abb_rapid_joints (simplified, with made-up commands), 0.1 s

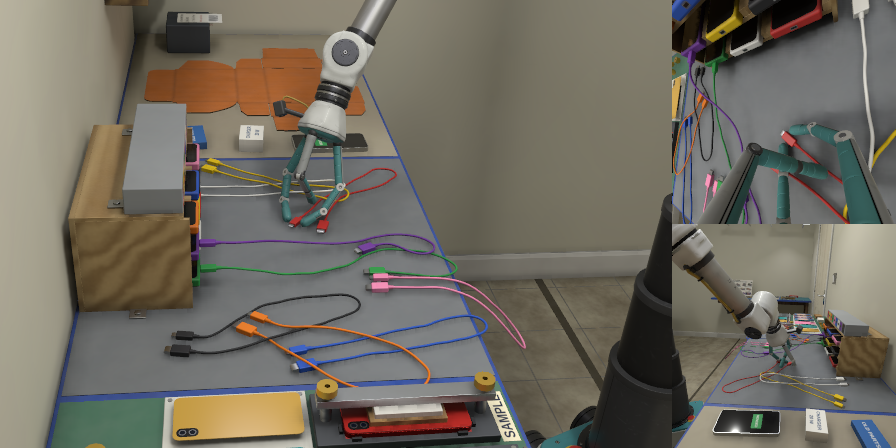R joints 71 71 -121 85 -38 11 -70, 551 -381 866, 47 33 -82, -67 -47 -58, 46, tips 0 53 155, 15 7 200, -16 8 199. Torso joints 519. Base. Camera 1139 751 1596, -44 -74 -50, -87 48 5
MoveAbsJ [70.8,71.2,-121.3,85.3,-38.0,11.2,-69.8], v10, fine, tool0;
g_MoveTo 45.7;
Set_thumb [0.0,53.1,154.5];
Set_index [15.4,7.5,199.5];
Set_middle [-15.8,7.9,199.1];
Set_torso [519.4];
Set_base [0.0,0.0,0.0];

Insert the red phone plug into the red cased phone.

MoveAbsJ [67.4,70.6,-118.1,83.8,-37.8,11.7,-70.7], v150, fine, tool0;
g_MoveTo 46.2;
Set_thumb [0.0,53.5,154.5];
Set_index [15.2,8.6,199.9];
Set_middle [-15.3,9.1,199.5];
Set_base [-0.1,-0.1,0.0];
